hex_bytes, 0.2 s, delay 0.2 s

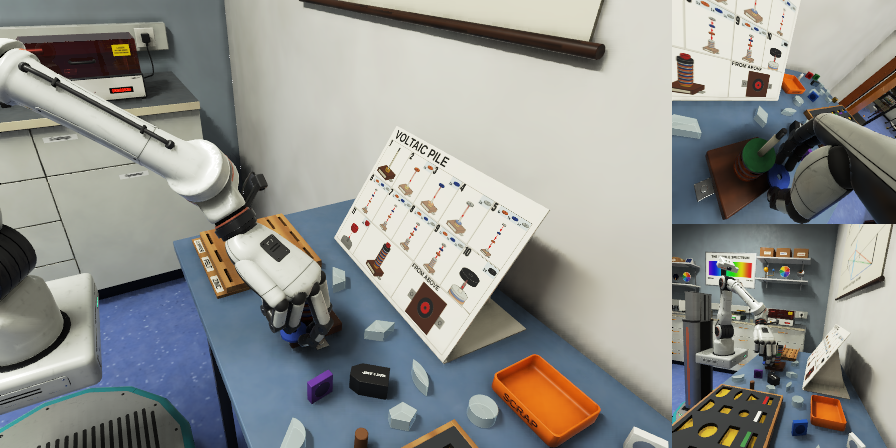R -61 529 540, 0 100 0, 89 0 -46, 37, tips 22 38 176, 34 96 178, 9 96 178, -15 61 79, -31 59 72. Camera 576, 1 52 86, 100 -2 0

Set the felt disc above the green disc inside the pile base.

7FF7FF804800800800D69800800800800800800800800800800800800800800800
